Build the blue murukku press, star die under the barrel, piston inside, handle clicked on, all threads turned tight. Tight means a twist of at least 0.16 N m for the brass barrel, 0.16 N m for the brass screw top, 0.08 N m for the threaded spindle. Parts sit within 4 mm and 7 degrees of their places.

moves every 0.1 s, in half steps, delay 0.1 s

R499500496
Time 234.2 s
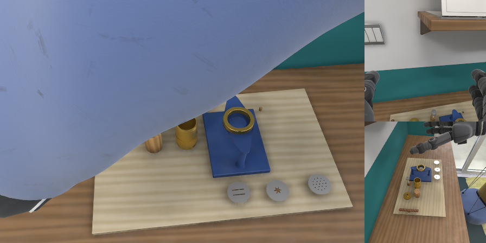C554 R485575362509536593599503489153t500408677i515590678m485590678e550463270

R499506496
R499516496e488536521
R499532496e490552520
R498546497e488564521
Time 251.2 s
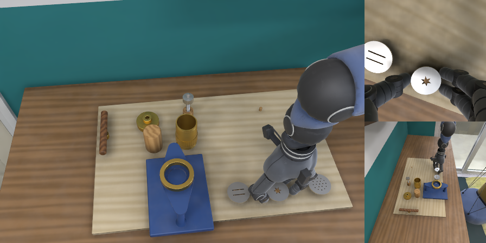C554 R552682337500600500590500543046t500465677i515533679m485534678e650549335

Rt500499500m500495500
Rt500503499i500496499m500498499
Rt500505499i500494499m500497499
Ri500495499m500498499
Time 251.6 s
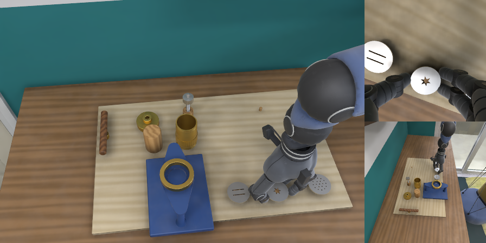C554 R552682337500600500590500543045t500465677i515532679m485532678e651549335

hold
hold
R490476497
R478450496500496500500
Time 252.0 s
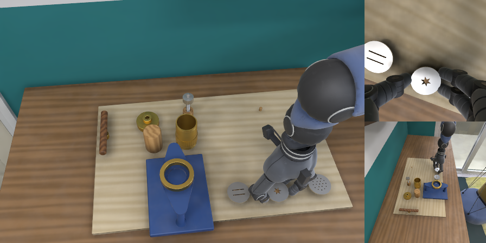C554 R552681337500600500590500543044t500465677i515532679m485532678e650548335

R449430495500492500500
R421424493500486500500e424458501
R401422493502482499500e402454501
R394428493500480500500e397460501
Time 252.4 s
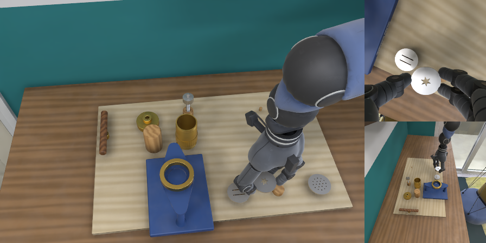C554 R537665336500600500586500551044t500465677i515532679m485532678e638538334

R389432494500480500500e393466498
R388438492500480500500e390472498
R387450490500482500500e387480498
R390460491500484500500e392488497
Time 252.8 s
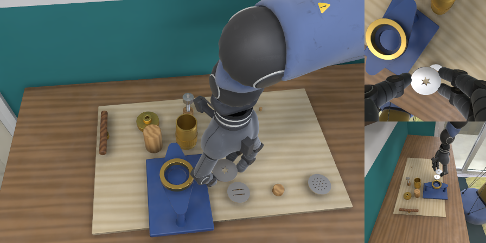C554 R514652336501600500578499563044t500465677i515532679m485532678e617529332

R411480493500488500500e408502500
R436496494e434512504
R468502496500498503500e463516507
hold
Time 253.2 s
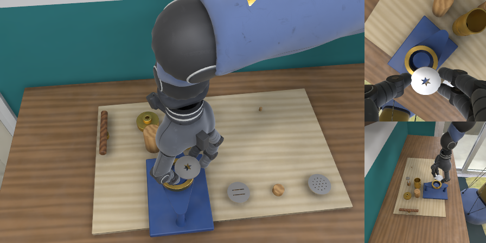C554 R499650335501600500574500567044t500465677i515532679m485532678e604527330

R500500497
hold
hold
hold
